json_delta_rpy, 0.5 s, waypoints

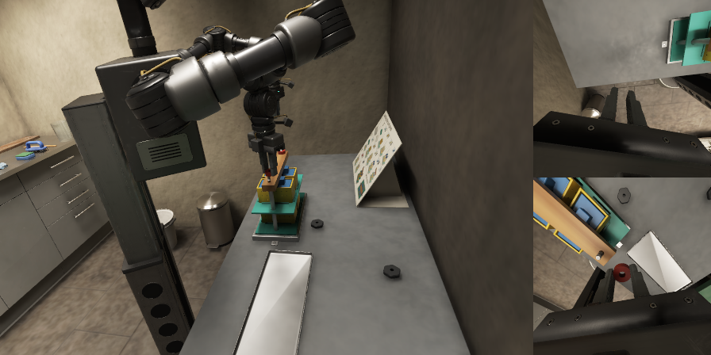R 318 -67 1088, 0 0 -100, 46 -89 0, 27. L 507 430 1117, 0 0 -100, -76 -65 0, 16. Base. Camera 113 -900 1486, 20 87 -44, 95 -28 -13

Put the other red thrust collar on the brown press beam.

{"right": {"position": {"x": 0.9, "y": 44.0, "z": 27.2}, "grip": 0.19}, "left": {"position": {"x": 0.0, "y": -0.4, "z": 0.3}, "rotation": {"roll": 0.0, "pitch": 0.1, "yaw": 0.0}}, "base": {"forward": 0.1, "left": 0.0, "turn_left": 0.0}}
